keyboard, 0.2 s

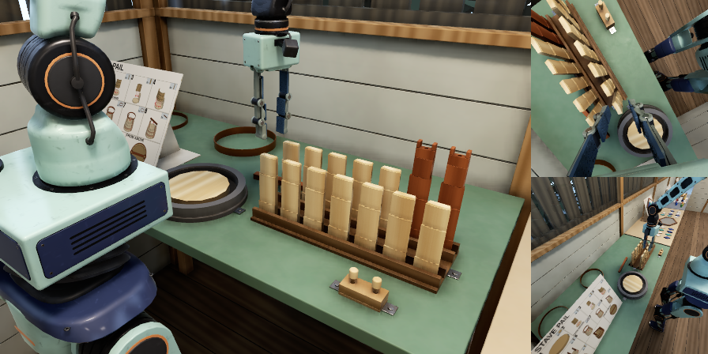R 10 303 835, 0 100 -1, -78 -1 -62, 42. Base. Camera 545, 0 45 89, 100 1 0

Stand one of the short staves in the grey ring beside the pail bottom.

> a4 f33 w20 q11 x2
